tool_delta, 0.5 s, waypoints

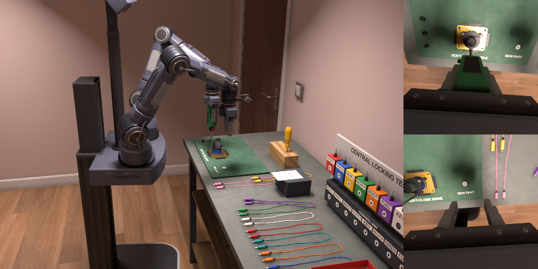R 123 617 1629, 0 100 0, 22 0 -98, 50. L 57 621 1823, 0 100 0, 21 0 -98, 42. Base. Camera 830, 0 36 93, 100 -1 0

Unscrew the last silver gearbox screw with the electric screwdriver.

R501500500500500500500 L499499513500500500490
